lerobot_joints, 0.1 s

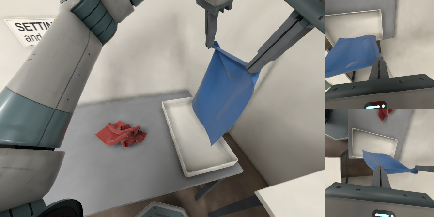R joints 127 43 -76 120 -66 98 -31, 468 -169 1227, 37 13 -92, 84 38 39, 2. L joints 115 7 -74 71 96 -96 1, 669 -77 1231, 31 -22 -92, 88 42 20, 2. Torso joints 620. Base. Camera 137 11 1351, 72 14 -68, 18 -98 0
{"right_j1.pos": 127.4, "right_j2.pos": 43.5, "right_j3.pos": -75.9, "right_j4.pos": 119.8, "right_j5.pos": -66.2, "right_j6.pos": 97.8, "right_j7.pos": -31.3, "right_grip.pos": 2, "left_j1.pos": 114.6, "left_j2.pos": 7.0, "left_j3.pos": -74.1, "left_j4.pos": 70.7, "left_j5.pos": 95.6, "left_j6.pos": -95.6, "left_j7.pos": 1.4, "left_grip.pos": 2, "t1.pos": 620.2, "forward.pos": 0.0, "left.pos": 0.0, "turn_left.pos": 0.0}

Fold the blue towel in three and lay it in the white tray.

{"right_j1.pos": 124.7, "right_j2.pos": 41.3, "right_j3.pos": -79.0, "right_j4.pos": 120.5, "right_j5.pos": -64.2, "right_j6.pos": 97.0, "right_j7.pos": -29.5, "right_grip.pos": 0, "left_j1.pos": 112.1, "left_j2.pos": 6.1, "left_j3.pos": -76.1, "left_j4.pos": 69.4, "left_j5.pos": 97.1, "left_j6.pos": -98.6, "left_j7.pos": 0.4, "left_grip.pos": 0, "t1.pos": 619.9, "forward.pos": 0.0, "left.pos": 0.0, "turn_left.pos": 0.0}
